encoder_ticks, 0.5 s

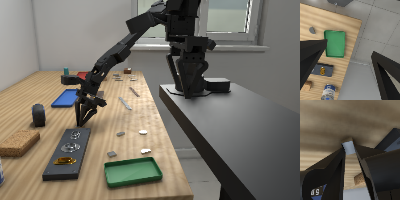R joints 31 35 91 1 26 2, 536 -177 17, 40 25 -88, -49 87 3, 14. L joints 54 6 90 -2 84 51, 292 160 216, 3 2 -100, 6 100 2, 66. Camera 435 616 338, -16 -94 -30, -99 16 2
2406,2442,3088,2059,2339,2068,14,2665,2114,3077,2024,3003,2628,66

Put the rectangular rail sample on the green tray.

2443,2403,3057,2084,2410,2028,4,2665,2113,3078,2024,3003,2628,66
